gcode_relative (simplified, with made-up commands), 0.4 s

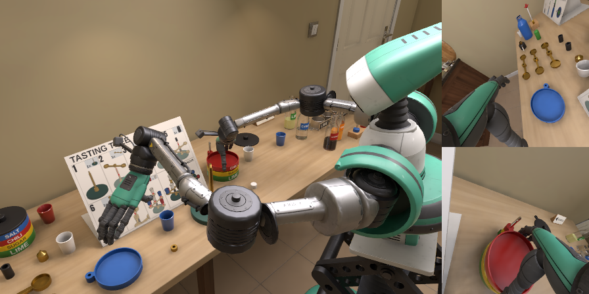R 627 -81 862, -1 3 -100, 65 -76 -3, 96, tips 15 -26 116, 22 119 117, 4 119 119, -13 114 118, -28 108 100. L 563 444 987, 0 0 -100, 5 -100 0, 96, tips 15 36 106, 22 -130 107, 4 -130 108, -13 -131 104, -31 -125 83. Base. Camera 16 806 1556, 49 -71 -51, -83 -56 -3

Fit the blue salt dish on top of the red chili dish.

T1 G91 G1 X3.8 Y-18.7 Z31.2 A0.0 B0.0 C0.5 S96.0
T1 M100 (thumb) -0.4 -10.5 -10.1
T1 M100 (index) 0.1 11.8 -10.0
T1 M100 (middle) 0.0 11.4 -10.7
T1 M100 (ring) -0.3 13.9 -11.0
T1 M100 (little) -2.8 14.6 -14.2
T2 G91 G1 X35.9 Y29.4 Z-90.4 A0.0 B-0.2 C0.0 S96.0
